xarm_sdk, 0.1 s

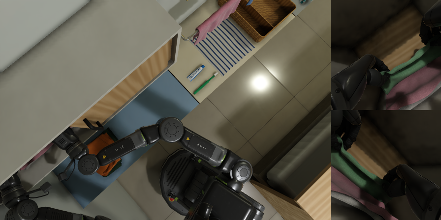R 756 -6 411, 81 -29 -51, 52 -4 85, 0, tips 17 45 121, 22 57 125, 4 55 125, -13 51 122, -27 53 110. L 807 161 410, 66 -33 -68, -61 30 -73, 0, tips 16 -45 122, 21 -58 126, 4 -54 124, -12 -49 122, -28 -52 109. Base. Camera 375 -176 1179, 6 -10 -99, -84 -54 0
right.set_servo_cartesian([756.1, -5.7, 411.2, 121.0, 6.8, 74.3])
right.set_gripper_position(0)
right.move_thumb(16.7, 44.8, 121.3)
right.move_index(22.3, 57.1, 125.3)
right.move_middle(3.8, 55.4, 124.5)
right.move_ring(-12.9, 50.7, 121.6)
right.move_little(-27.5, 53.2, 109.6)
left.set_servo_cartesian([807.3, 160.5, 410.0, -132.8, -0.2, -116.2])
left.set_gripper_position(0)
left.move_thumb(15.6, -45.0, 122.4)
left.move_index(21.1, -58.3, 126.3)
left.move_middle(3.6, -53.8, 124.4)
left.move_ring(-12.2, -49.4, 121.6)
left.move_little(-27.6, -52.2, 109.3)
base.move(0.0, 0.0, 0.0)

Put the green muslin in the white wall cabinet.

right.set_servo_cartesian([747.3, -3.2, 406.6, 121.3, 6.6, 75.8])
right.move_thumb(18.7, 66.1, 110.4)
right.move_index(20.1, 40.2, 118.1)
right.move_middle(4.1, 48.5, 120.8)
right.move_ring(-12.9, 51.1, 121.6)
right.move_little(-27.4, 53.6, 109.6)
left.set_servo_cartesian([797.6, 162.7, 405.3, -132.2, -0.1, -116.2])
left.move_thumb(16.3, -53.6, 119.1)
left.move_index(20.3, -47.6, 122.3)
left.move_middle(3.9, -51.5, 123.2)
left.move_little(-27.7, -53.0, 109.3)
base.move(0.1, 0.1, 0.0)
